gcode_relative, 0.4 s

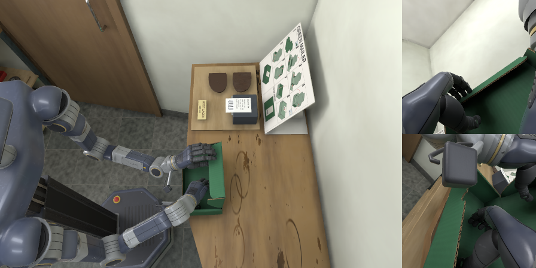R 503 -31 876, 23 -5 -97, 33 94 3, 73, tips 9 3 123, 19 91 125, 4 90 125, -13 91 121, -28 92 108. L 571 55 1038, 99 -8 -14, -14 1 -99, 49, tips 15 -15 125, 21 -78 125, 3 -80 125, -12 -78 121, -27 -80 109. Base. Camera 564 -340 2022, -2 46 -89, 99 -11 -8

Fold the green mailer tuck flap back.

T1 G91 G1 X0.3 Y0.9 Z0.6 A0.0 B-0.2 C0.0 S70.4
T2 G91 G1 X0.6 Y0.0 Z-0.3 A0.0 B0.0 C0.0 S46.5
T2 M100 (thumb) 0.0 2.9 0.0
T2 M100 (index) 0.3 -3.1 0.7
T2 M100 (middle) 0.5 -0.9 0.7
T2 M100 (ring) 0.0 -2.8 0.0
T2 M100 (little) 0.1 -3.5 0.6
